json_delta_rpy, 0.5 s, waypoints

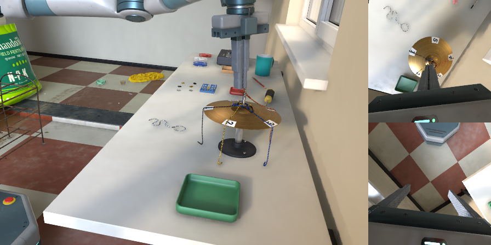R 691 -4 958, 0 0 -100, 0 100 0, 128. L 657 715 927, 9 8 -99, 16 98 10, 2. Camera 1219 159 1153, -75 53 -40, 55 83 6

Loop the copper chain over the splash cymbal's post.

{"right": {"position": {"x": 0.4, "y": -0.2, "z": -0.3}, "rotation": {"roll": 0.1, "pitch": -0.1, "yaw": 0.0}}, "left": {"position": {"x": -5.6, "y": -9.0, "z": -13.0}, "rotation": {"roll": -0.3, "pitch": 0.1, "yaw": 0.0}, "grip": 0.00}}
